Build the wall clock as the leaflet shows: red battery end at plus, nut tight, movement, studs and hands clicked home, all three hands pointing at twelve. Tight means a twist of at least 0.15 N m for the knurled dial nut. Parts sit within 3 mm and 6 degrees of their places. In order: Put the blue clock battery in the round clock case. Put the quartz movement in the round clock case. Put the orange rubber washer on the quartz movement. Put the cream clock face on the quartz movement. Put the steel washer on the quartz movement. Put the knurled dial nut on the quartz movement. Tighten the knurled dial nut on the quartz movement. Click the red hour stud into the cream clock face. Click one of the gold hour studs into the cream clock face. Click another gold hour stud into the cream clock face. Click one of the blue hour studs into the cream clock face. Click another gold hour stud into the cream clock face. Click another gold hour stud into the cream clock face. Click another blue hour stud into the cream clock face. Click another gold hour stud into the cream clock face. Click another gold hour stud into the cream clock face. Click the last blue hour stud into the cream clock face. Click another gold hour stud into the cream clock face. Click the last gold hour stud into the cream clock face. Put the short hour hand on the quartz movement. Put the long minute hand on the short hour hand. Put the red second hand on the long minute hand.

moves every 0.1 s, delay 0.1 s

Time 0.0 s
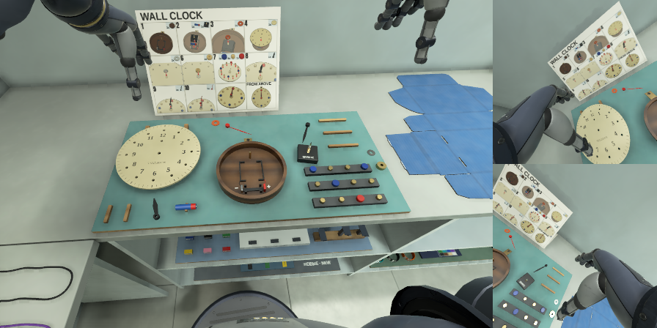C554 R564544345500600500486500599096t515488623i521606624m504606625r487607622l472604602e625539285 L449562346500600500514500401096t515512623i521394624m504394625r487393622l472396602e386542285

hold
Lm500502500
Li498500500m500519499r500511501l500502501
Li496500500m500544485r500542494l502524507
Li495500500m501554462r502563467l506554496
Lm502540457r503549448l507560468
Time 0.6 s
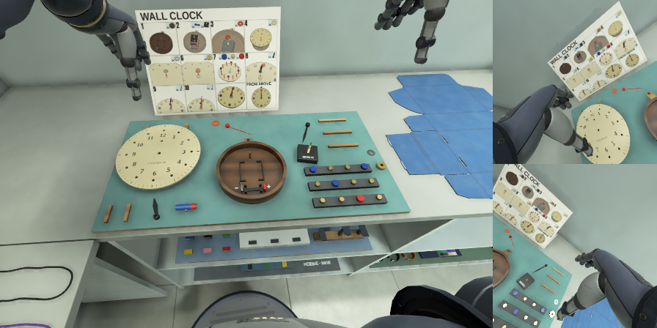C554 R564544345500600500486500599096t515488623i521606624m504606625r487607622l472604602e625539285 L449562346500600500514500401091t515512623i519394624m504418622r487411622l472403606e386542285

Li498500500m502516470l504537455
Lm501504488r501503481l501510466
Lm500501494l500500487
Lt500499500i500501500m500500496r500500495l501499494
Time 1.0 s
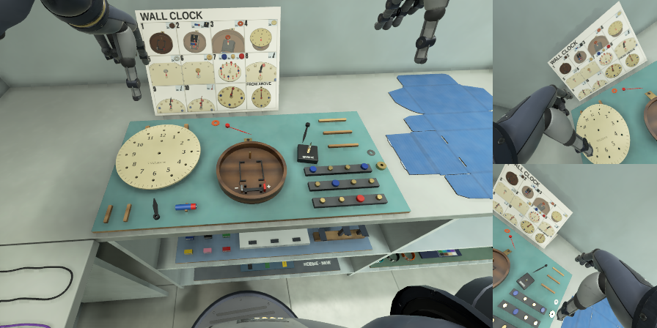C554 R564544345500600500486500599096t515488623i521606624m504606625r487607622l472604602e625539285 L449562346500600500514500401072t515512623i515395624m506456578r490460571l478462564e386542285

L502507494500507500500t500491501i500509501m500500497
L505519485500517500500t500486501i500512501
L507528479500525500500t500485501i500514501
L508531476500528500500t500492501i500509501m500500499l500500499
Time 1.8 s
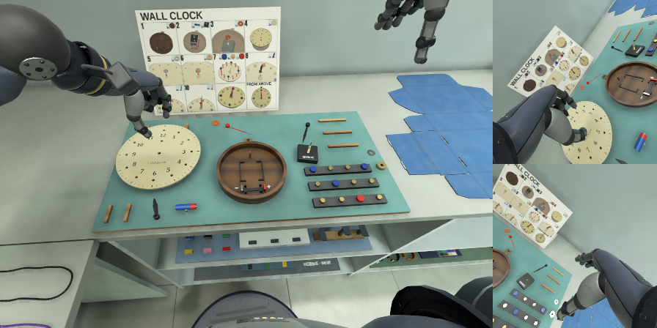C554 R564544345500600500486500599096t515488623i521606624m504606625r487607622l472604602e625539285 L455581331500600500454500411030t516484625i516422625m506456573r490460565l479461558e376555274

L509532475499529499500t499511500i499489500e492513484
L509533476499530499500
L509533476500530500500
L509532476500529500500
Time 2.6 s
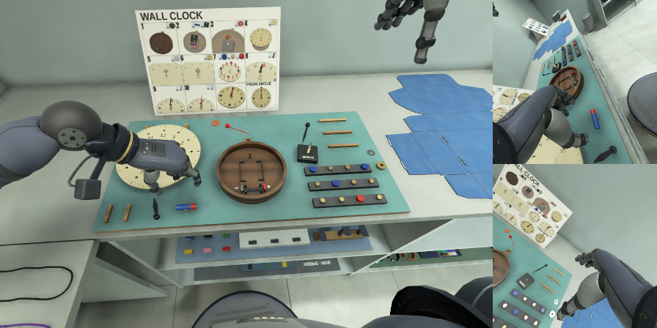C554 R564544345500600500486500599096t515488623i521606624m504606625r487607622l472604602e625539285 L463609310500600500402500478045t515494624i515413625m506456575r490460566l479461559e372568265

L503520492499512500500
L501509496500505500500
L500502499
L500501500500500500500
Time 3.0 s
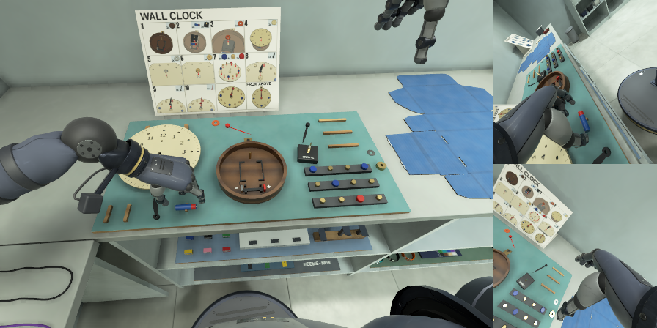C554 R564544345500600500486500599096t515488623i521606624m504606625r487607622l472604602e625539284 L464616307500600500400500493045t515494624i515413625m506456575r490460566l479461559e374572265

L500500500
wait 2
L500501500t500499500i500501500
L500508501t500495500i500505500
L499516502t500495500
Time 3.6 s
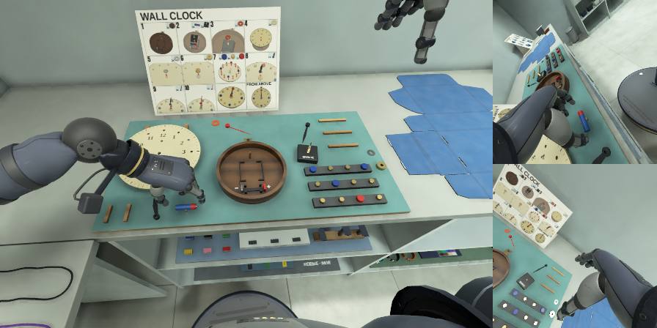C554 R564544345500600500486500599096t515488623i521606624m504606625r487607622l472604602e625539285 L464617307500600500400500493044t515494624i515413625m506456575r490460566l479461559e374573265

L499517501t500496500i500505500
L499513500t500496500i500505500
L500507500t500496500i500505500
Li500505500
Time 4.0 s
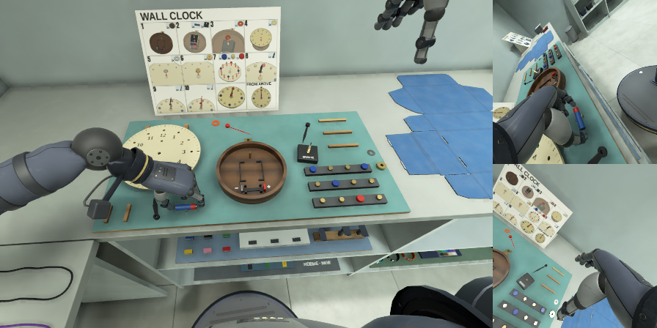C554 R564544345500600500486500599096t515488623i521606624m504606625r487607622l472604602e625539284 L464623307500600500400500493036t515489624i515419625m506456575r490460566l479461559e374575264

Lt500497500i500505500
Lt500496500i500505500
Lt500497500i500503500
L500498500t501491499i501509499m500500497r500499498l500500499
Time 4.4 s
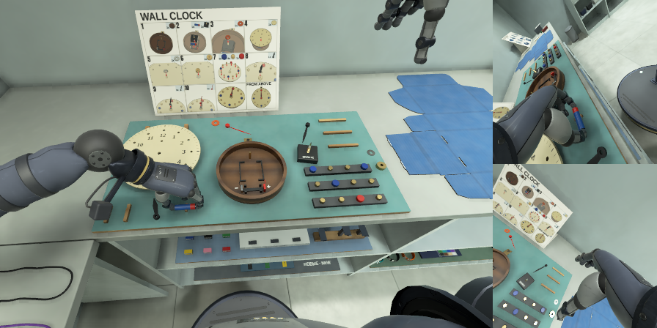C554 R564544345500600500486500599096t515488623i521606624m504606625r487607622l472604602e625539285 L464624308500600500400500493031t515486624i515423625m506456575r490460566l479461559e374576264

L501491500t502484498i502515497r500500497l501500497
L504483501t502483497i502517496m500500497e501490507
L516480504t501481497i502518496m500500497r500500497l501499497
L530481508m500500497r500500497
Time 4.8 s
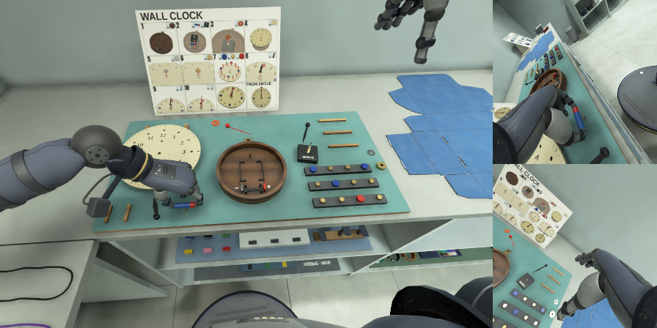C554 R564544345500600500486500599096t515488623i521606624m504606625r487607622l472604602e625539285 L465620308500600500400500493029t515485624i515425625m506456572r491460563l479461557e374574266

L543486512m500500497l500500498
L552491514m500500497r500500497l500500498
L553494513
L549495512m500500497r499499497l500499498
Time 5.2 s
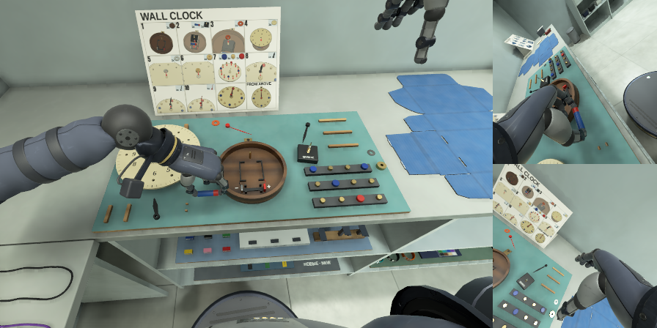C554 R564544345500600500486500599096t515488623i521606624m504606625r487607622l472604602e625539285 L482614312500600500400500493029t515485624i515425625m506456568r491460560l479460554e386574281

L543496511
L536498509m500500497l500499498e531498522
L525504506
L515509504m500499498r500499499l500499499
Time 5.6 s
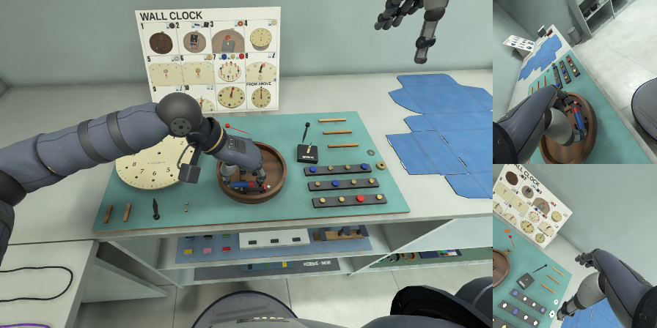C554 R564544345500600500486500599096t515488623i521606624m504606625r487607622l472604602e625539285 L500612317500600500400500493029t515485624i515425625m506456564r490459557l479459552e402575294

L507508502
L502504501
Lt502481497r500498499
hold
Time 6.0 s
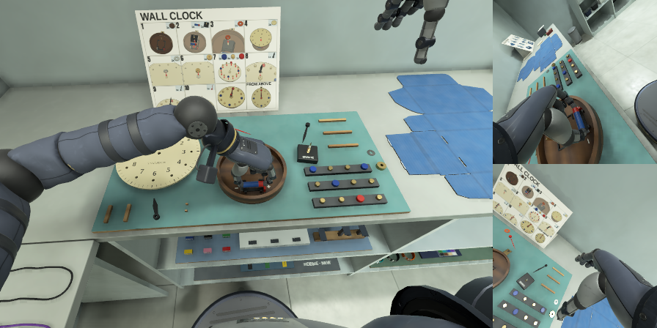C554 R564544345500600500486500599096t515488623i521606624m504606625r487607622l472604602e625539284 L505615319500600500400500493029t515485624i515425625m506455563r490458557l478458551e406576296

hold
L500501501
L500503501
L500506501
L500508500
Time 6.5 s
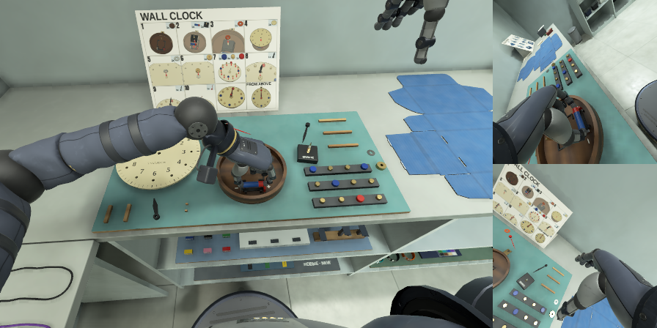C554 R564544345500600500486500599096t515488623i521606624m504606625r487607622l472604602e625539285 L505616319500600500400500493029t515485624i515425625m506455562r490457556l478458551e406577296

hold
L500502500
hold
hold
Lt501486498i501513498
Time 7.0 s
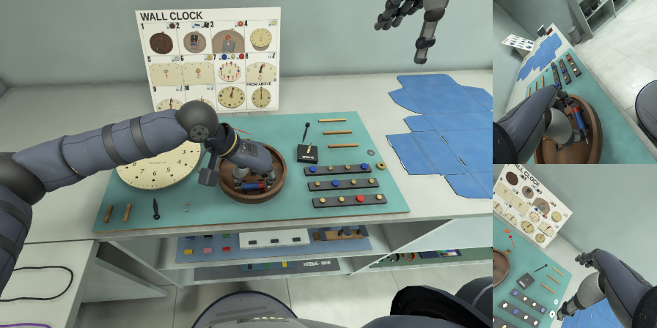C553 R564544345500600500486500599096t515488623i521606624m504606625r487607622l472604602e625539285 L505618319500600500400500493029t515485624i515425625m506455562r490457556l478458551e406578296

L500500500t500495500i500504500
L500496500t500501500i500499500
L500493500t500502500i500498500
L500494500t500503500i500497500
L500497499t500503500
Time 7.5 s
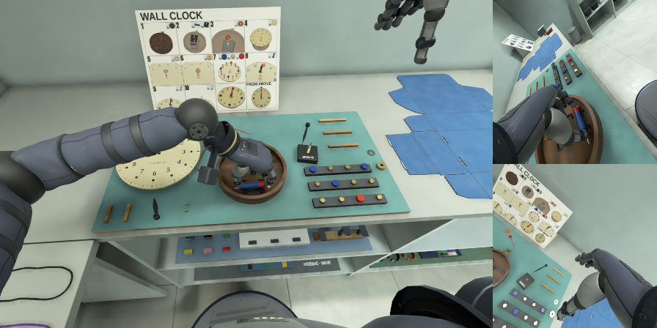C554 R564544345500600500487500599096t515488623i521606624m504606625r487607622l472604602e625539284 L505616319500600500400500493032t515487625i515423625m506455562r490457556l478458551e406577296

Lt500502500i500498500m500500501r500501501l500500501
Lt500500499i500498500m500501506r500502504l500502504
Lt500495500i500504500m500501512r500503510l501503509
Lt500487500i500512500l501502507
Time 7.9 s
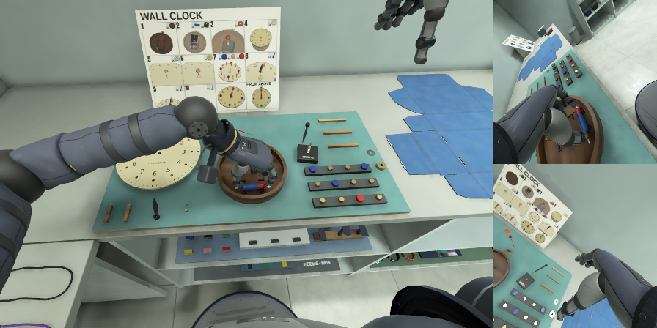C554 R564544345500600500486500599096t515488623i521606624m504606625r487607622l472604602e625539285 L505615319500600500400500493036t515489624i515421625m506456564r490458557l478459552e406576296

L500499500t500487500i500512500
Lt500489500i500505500
Lt500501500i500499500
Lt501496499i501506499m500500499r500500499
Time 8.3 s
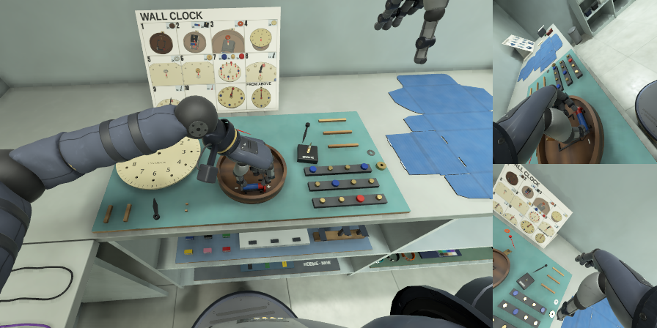C554 R564544345500600500486500599096t515488623i521606624m504606625r487607622l472604602e625539285 L505615319500600500400500493019t515478625i515430626m506456574r490460566l479461559e406576296

Lt501495498i501508498m500500497r500499498l500500498
L500501500t501494499i501509499r500500497
Lt500495499i500507499m500500497r500500497l500500497
L499504500t500496500i501507499m500500497r500500497l501499498
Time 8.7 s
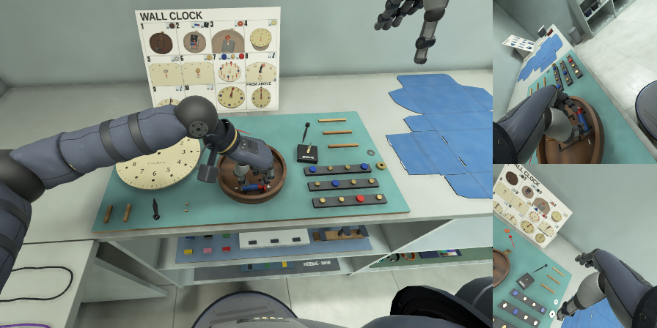C554 R564544345500600500486500599096t515488623i521606624m504606625r487607622l472604602e625539285 L505615319500600500400500493012t516473623i516434625m506456572r490460563l478461558e406576296

L498508500t500496499i501508498m500500497l501499498
Lm500500497r500499498l500499498
L498506500t500496499i501509497r500499498
Lt500495499i501510497m500499498r500499498l500499498
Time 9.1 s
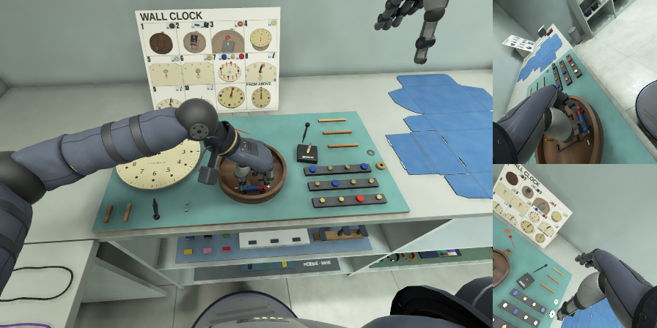C553 R564544345500600500486500599096t515488623i521606624m504606625r487607622l472604602e625539285 L505616319500600500400500493010t516470623i516435625m506456568r490459561l479460555e406577296

L499500500500500500500t500494499i501511497m500499498r500499498l500499498
L499499500i501512497m500500497r500499498l500499498
Lm500500497r500499498l500499498
Lt500495499r499499498
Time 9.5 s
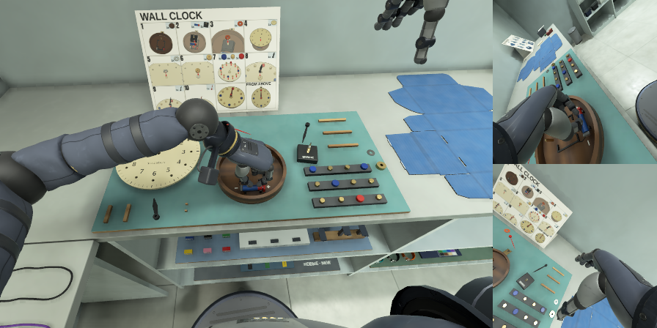C554 R564544345500600500486500599096t515488623i521606624m504606625r487607622l472604602e625539284 L505616319500600500400500493000t516465622i517445623m507456565r490458558l478458552e406577296

Lt500494499m500499499
L501501500t499509503i498487503m500501508r500502506l501502506
L500506500
L500509500
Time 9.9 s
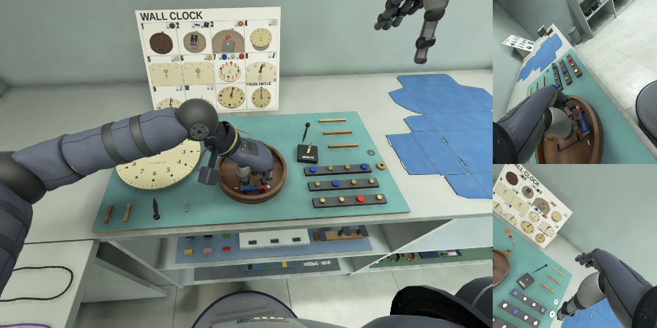C554 R564544345500600500486500599096t515488623i521606624m504606625r487607622l472604602e625539285 L505617319501600500400501493001t515465623i516440624m507457568r490459560l479460555e406577296

Lt499509502i499494502r500500502
Lt500510502i499493502m500500502r500500502l500500502
Lt500512502i499492502m500500502r500500502
L498509500t500513502i499491502m500500502r500500502
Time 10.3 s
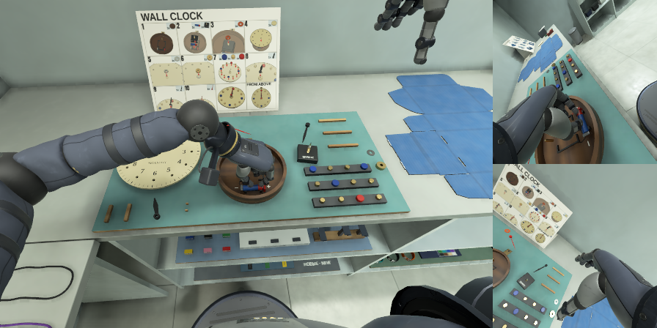C553 R564544345500600500486500599096t515488623i521606624m504606625r487607622l472604602e625539285 L506617320501600501400501493003t515466623i516439624m507457572r490459564l479460558e406578296

Lt500514502i499489502m500499502l500501501
L498511500t499515503i498488502
L498513500t499515503i498487502
Lt499515503i498487502
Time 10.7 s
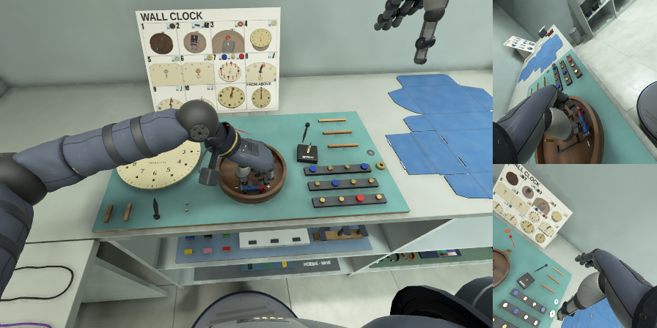C553 R564544346500600500486500599096t515488623i521606624m504606625r487607622l472604602e625539285 L506617320501600501400502493007t515468623i516437625m507456574r490460566l478461560e406578296

Lt500516503i500498500
L497514501t500516503i501506500
Lt500516502i501507499
L496511501t500523502i500499500
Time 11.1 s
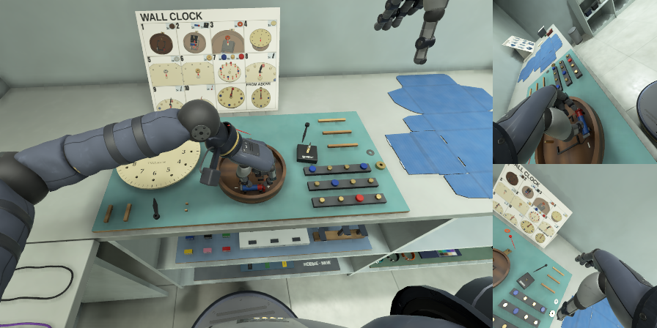C553 R564544346500600500486500599096t515488623i521606624m504606625r487607622l472604602e625539285 L506617320501600501400501493013t515470623i515429626m507456574r490460566l478461560e406578296

L496504501t501524502
L493494501499498500500t501526502i500496500
L485484502499493499500t500521500
L475476502500487499500t500498499
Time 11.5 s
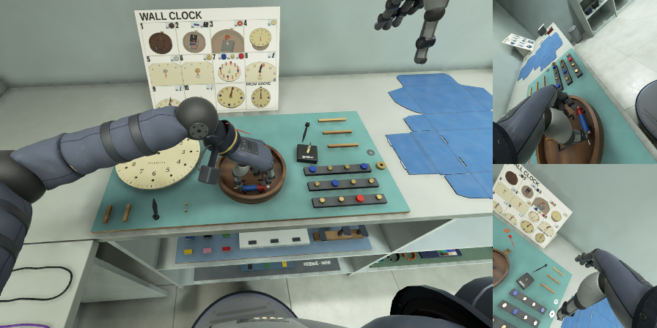C554 R564545345500600500486500599096t515488623i521606624m504606625r487607622l472604602e625539284 L504615319500600500400500491035t516492626i515428626m507456574r490460566l478461560e406577295

L461478502500479500500t500486500
L451483503500473500500t500485500
L446486505500471500500
L445487505500471500500e462486466
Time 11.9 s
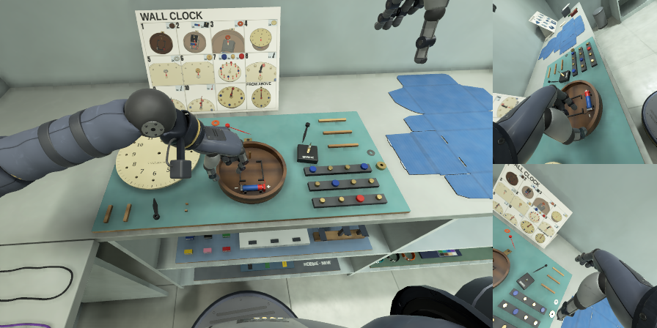C554 R564544345500600500486500599096t515488623i521606624m504606625r487607622l472604602e625539285 L487606321501600500409501459024t516481625i515428626m507456574r490460566l478461560e392572288

L445486504500471500500e466484465
L446486504499471501500
L447486505499471501500
L449487505500472501500
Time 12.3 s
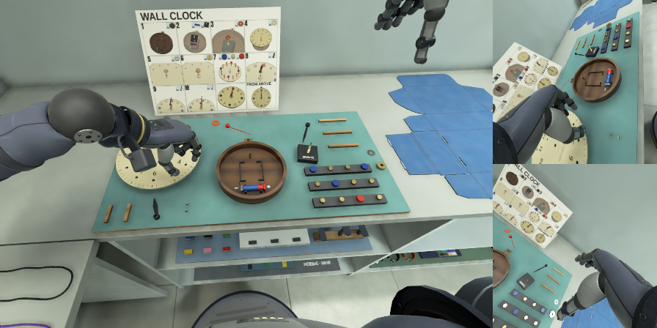C554 R564544345500600500486500599096t515488623i521606624m504606625r487607622l472604602e625539285 L463600323500600500435500424022t516479625i515428626m507456574r490460566l478461560e376566272

L455489504500476500500
L466492503500482500500
L481496501499490501500
L494498501499496501500
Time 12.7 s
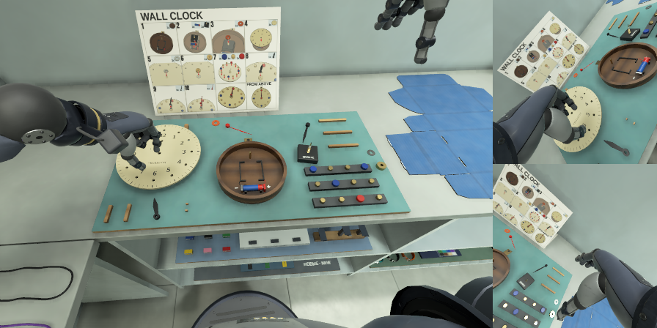C553 R564544345500600500486500599096t515488623i521606624m504606625r487607622l472604602e625539285 L446596324501600500463501407022t516479625i515428626m507456574r490460566l478461560e369562260

L500500501
hold
hold
hold
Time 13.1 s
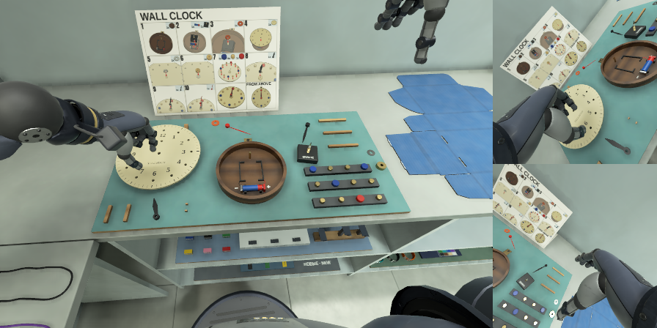C554 R564544345500600500486500599096t515488623i521606624m504606625r487607622l472604602e625539284 L445596324500600500464500407022t516479625i515428626m507456574r490460566l478461560e369562259

hold
Rr500497501 L500500500
Ri501500500m501500500r500476499l501488505
Ri502500500m502500500r501442481l505457504
Ri502500500r502441455l507438480
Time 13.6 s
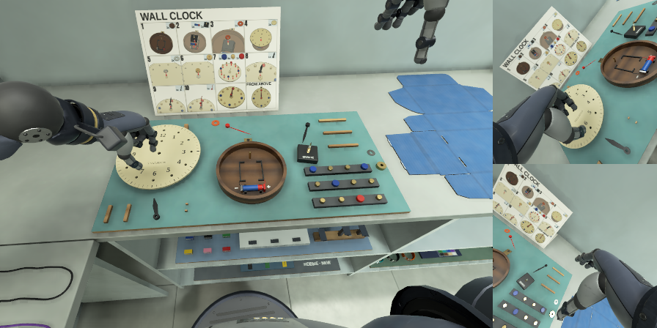C554 R564544345500600500486500599096t515488623i521606624m504606625r487598623l472601604e625539284 L445596324500600500464500407022t516479625i515428626m507456574r490460566l478461560e369562259

Rr503464451l505452456
Rl503480459
hold
Rr500500497l500501492
